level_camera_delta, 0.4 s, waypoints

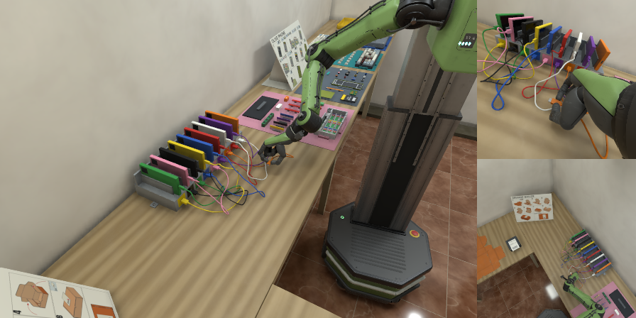R 99 744 886, -17 94 -28, -87 -1 50, 1, tips 19 36 106, 19 59 107, 6 45 62, -11 44 56. Base. Camera 789, -2 63 78, 100 2 0

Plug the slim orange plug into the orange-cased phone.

R499514488501467498499t500506497i502493496m500500500r500500500
